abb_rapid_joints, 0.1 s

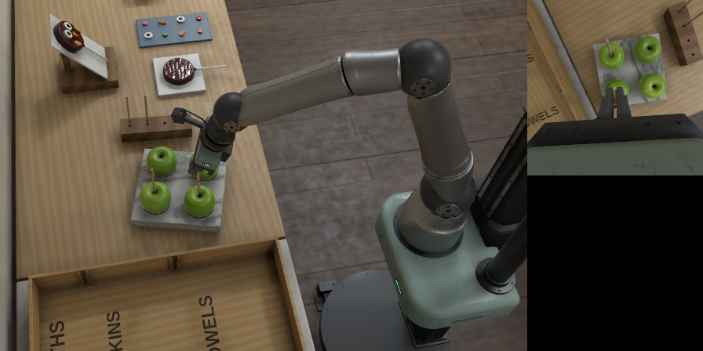R joints 19 17 3 106 -4 36 6, 564 -162 189, 34 -13 -93, -34 -94 0, 5. Torso joints 518. Camera 653 666 1389, -16 -54 -83, -98 21 6
MoveAbsJ [19.0,16.6,2.8,106.5,-3.7,35.6,5.7], vmax, fine, tool0;
g_MoveTo 4.7;
Set_torso [517.7];

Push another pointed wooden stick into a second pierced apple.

MoveAbsJ [19.0,17.9,2.6,107.4,-3.8,34.0,5.7], vmax, fine, tool0;
g_MoveTo 0.0;
